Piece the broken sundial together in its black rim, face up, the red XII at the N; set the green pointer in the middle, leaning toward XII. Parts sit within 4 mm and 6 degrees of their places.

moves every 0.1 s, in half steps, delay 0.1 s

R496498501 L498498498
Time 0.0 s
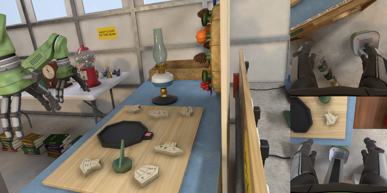C519 R413552392512599506468509406126t518426647i518574647m482574647r482426647e333513402 L399574513507600498431504427126t518574647i518426647m482426647r482574647e326544501

B502502500
B505508501
B511517503
L503502504 B516526505
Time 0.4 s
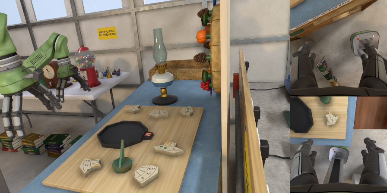C519 R415552393512599506468510406126t518426647i518574647m482574647r482426647e335513403 L401574513507600499432504427126t518574647i518426647m482426647r482574647e328544502

B521534506
B526541507
B530546508
B532550509
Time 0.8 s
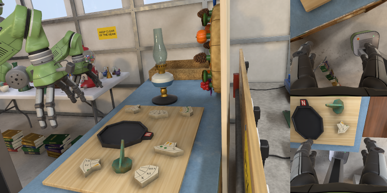C519 R434552405512599506470509405126t518426647i518574647m482574647r482426647e351513411 L417574525507600499433504426126t518574647i518426647m482426647r482574647e342544510

B534554509
B535556509
B536557510
B535556510
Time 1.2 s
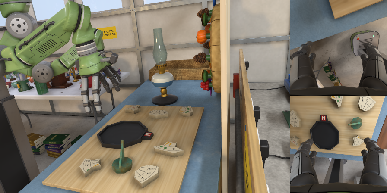C519 R460552423512599506472509404126t518426647i518574647m482574647r482426647e377513426 L441574542507600499435504424126t518574647i518426647m482426647r482574647e365544525

R498498500 B534555510
B533552509
B530547508
B527541507
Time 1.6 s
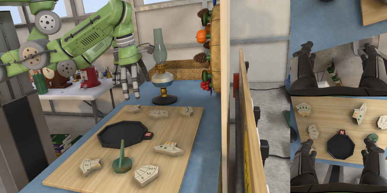C519 R487552442511599506475509404126t518426647i518574647m482574647r482426647e403513443 L464575561507600499437503422126t518574647i518426647m482426647r482574647e388544541

B523536506
B518528505
B512520504
B508512502
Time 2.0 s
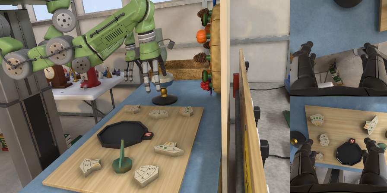C519 R503552453511599507477509403126t518426647i518574647m482574647r482426647e420513454 L477575572507600499439503421126t518574647i518426647m482426647r482574647e403544552

hold
hold
hold
hold
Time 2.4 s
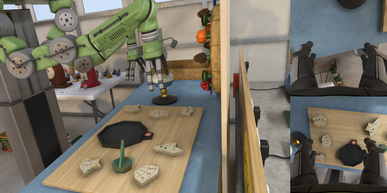C519 R504552454511599507477509403126t518426647i518574647m482574647r482426647e423514456 L478574573507600499439503421126t518574647i518426647m482426647r482574647e406544554

hold
hold
hold
hold
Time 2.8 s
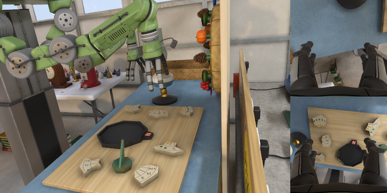C519 R504552454511599507477509403126t518426647i518574647m482574647r482426647e424513456 L479574573507600499439503421126t518574647i518426647m482426647r482574647e407544554

hold
hold
E488504
E461511
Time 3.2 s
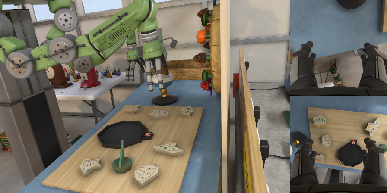C519 R504552454511599507477509403126t518426647i518574647m482574647r482426647e424513456 L478574573507600499439503421126t518574647i518426647m482426647r482574647e407544554

E430520
E409526
E408527
E429521
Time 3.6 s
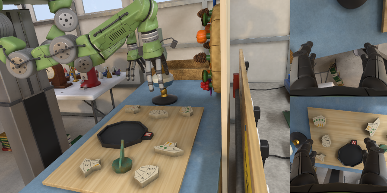C519 R504552454511599507477509403126t518426647i518574647m482574647r482426647e424513456 L479574573507600499439503421126t518574647i518426647m482426647r482574647e407544554

hold
hold
hold
hold
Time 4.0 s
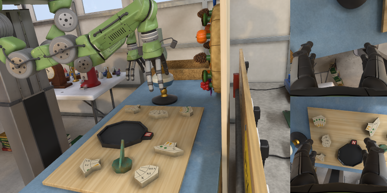C519 R504552454511599507477509403126t518426647i518574647m482574647r482426647e424513456 L479574573507600499439503421126t518574647i518426647m482426647r482574647e407544554

hold
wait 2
R496498498499500498500t500505500i500495500m500495500r500505500 L511492503t500494500i500506500m500506500r500494500
R498498492498502497500t500511500i500489500m500489500r500511500 L525482506t500489500i500511500m500511500r500489500
R498498480496504489500t500511500i500489500m500489500r500511500 L531464509t500489500i500512500m500512500r500488500
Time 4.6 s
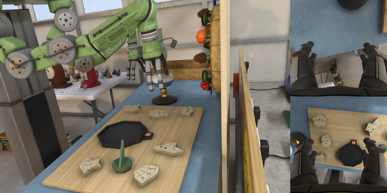C519 R504552454512599506477509403125t518429647i518570647m482570647r482430647e423514456 L481573573507600499439503421125t518570647i518430647m482430647r482570647e408544554

R498500469494506482500t500509499i500489499m500489499r500511499 L534448510t500491500i500511500m500511500r500489500
R495500461493508481500t500507500i500489500m500489500r500511500 L542442512502508496500t500493500i500511500m500511500r500489500
R497498455491510480500t500506500i500489500m500489500r500511500 L554448517505516492500t500495500i500511500m500511500r500489500
R498500453491512480500t500506500i500488500m500488500r500512500 L574464526506528487500t500495500i500511500m500511500r500489500
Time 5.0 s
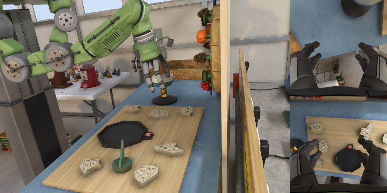C519 R505552447524597501473507404098t518442647i518556647m482556647r482444647e419520455 L490563576508600500436505424098t518558647i518444647m482444647r482556647e416535557

R500500453492510482500t500506500i500489500m500489500r500511500 L591484532511540484500t500494500i500511500m500511500r500489500
R500500453493510483500t500507500i500496500m500496500r500504500 L595494535515546482500t500492500i500504500m500504500r500496500
R500500453494510485500t500508500i500495500m500495500r500505500e490514494 L592498534517548481500t500491500i500504500m500504500r500496500e557514518
R499500454493510488500t500509500e487520489 L578498530518550483500t500491500i500503500m500503500r500497500e526504508
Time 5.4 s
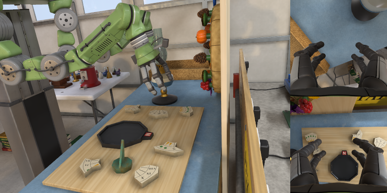C519 R506552436537593492466506406079t518450647i518545647m482545647r482455647e414527453 L510560583519598504417518447079t518550647i518455647m482455647r482545647e431535561

R498498453493510488500t500501500i500493500m500493500r500507500 L566498526519550484500t500499500i500507500m500507500r500493500
R497500451495508491500t500510499i500479497m500479497r500521497 L557496522520550486500t500491499i500522497m500522497r500478497
R499500452496508493500t500501500i500500499m500500499r500500499 L551496519521548488500t500499500i500501500m500501500r500499500
R500508453495510496500t500502500i500505500m500505500r500495500 L541500518522548490500t500498500i500495500m500495500r500505500
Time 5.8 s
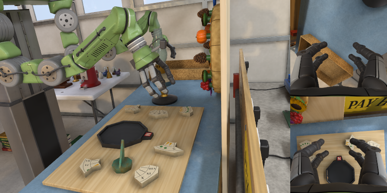C519 R506552426543589486460504408058t518459646i518532646m482532646r482468646e411530450 L525559589530595507406531484058t518542647i518468646m482468646r482532646e439534564

R500520453496510498500 L532502516523548491500
R500540453497510499500e502504492 L523500512524548493500e508518502
R500558453497510502500e499500494 L515498510525546495500e505516501
R499562459497508502500 L507498508523546496500e497508499
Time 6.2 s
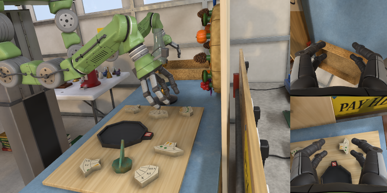C519 R507559416542589480453502412067t518458647i518541646m482541646r482459646e411532447 L533560593538592511409535523068t518542647i518459647m482459647r482541647e442535565

R499556466498506501500 L500498504522546498500
R498540478499506503500 L492500502523546500500
R497518488 L487498501524544502500
L478498499524544505500
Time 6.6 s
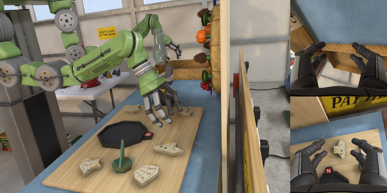C519 R507570409539589477449500414067t518458647i518541646m482541646r482459646e411534445 L533560594543590513424528559068t518542647i518458646m482458646r482542646e440537565

L472496496524544505500
R497498499 L464498494522544506500
L458498492521544508500
L450498490522544510500
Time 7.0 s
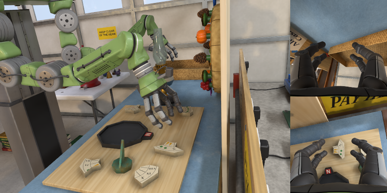C519 R507570409539589477449500414067t518458647i518541646m482541646r482459646e411534445 L527560593544589513448513584068t518542647i518458646m482458646r482542646e435538563

L446500488522544510500
L445500486518540510500
L448498487515534510500
L463498492510522506500
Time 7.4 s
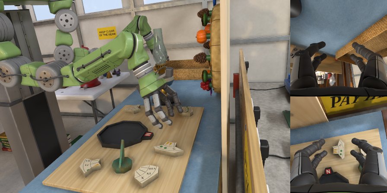C519 R507570409539589477449500414067t518458647i518541646m482541646r482459646e411534445 L516560590542590514477496597068t518542647i518458646m482458646r482542646e426539561

L479498496505510504500
L492498498
hold
L497500499500500500500
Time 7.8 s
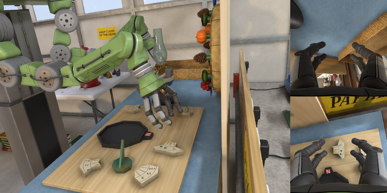C519 R507570409539589477449500414067t518458647i518541646m482541646r482459646e411534445 L512559590540590514484492598068t518542647i518458646m482458646r482542646e422539560

hold
hold
L497498499
R497498499
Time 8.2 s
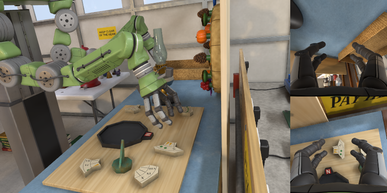C519 R507570409539589477449500414067t518458647i518541646m482541646r482459646e411534445 L512560590540590514484492598068t518542647i518458646m482458646r482542646e422539560

R497496499
hold
R495498499
hold
R497498499
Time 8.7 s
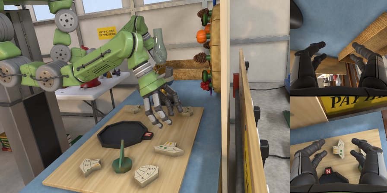C519 R507570409539589477449500414067t518458647i518541646m482541646r482459646e411534445 L512560590540590514484492598068t518542647i518458646m482458646r482542646e422539560

hold
R497504499 L497502499
R497516499e505532497 L497516499e500512500
R497532499e503548498 L497532499e500530500
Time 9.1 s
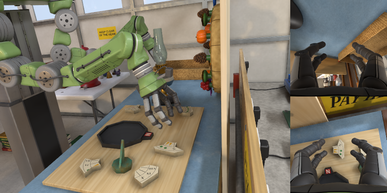C519 R507571409539589477449500414067t518458647i518541646m482541646r482459646e411534445 L512560590540590514484492598068t518542647i518458646m482458646r482542646e422539559

R497544499e503552498 L497544499e503546501
R497548499e502550499 L499546498e503548501
R497546499e502548499 L497546499e503548501
R498536501e502538499 L497536499e503540501
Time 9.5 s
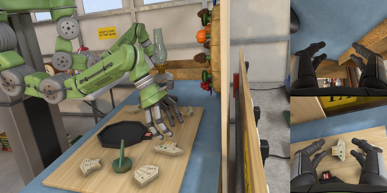C519 R507581409539589477449500414067t518458647i518541646m482541646r482459646e411545445 L512571589540591514484492598068t518542647i518458646m482458646r482542646e422548559

R497518499e502522499 L497518499e503522501
R497504499e502506499 L497504499
hold
hold
